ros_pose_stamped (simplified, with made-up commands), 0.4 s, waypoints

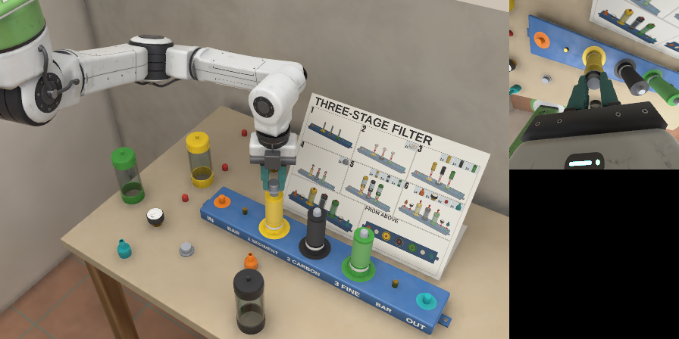R 621 -316 183, 0 0 -100, 38 -92 0, 24. Base. Camera -144 -689 1002, 65 35 -68, 45 -89 -3
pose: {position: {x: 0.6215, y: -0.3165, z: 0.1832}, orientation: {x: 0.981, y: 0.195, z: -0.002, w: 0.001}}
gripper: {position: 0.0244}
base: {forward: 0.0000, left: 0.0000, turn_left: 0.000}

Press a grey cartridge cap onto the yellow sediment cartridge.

pose: {position: {x: 0.6208, y: -0.3164, z: 0.1628}, orientation: {x: 0.981, y: 0.196, z: -0.002, w: 0.002}}
gripper: {position: 0.0133}
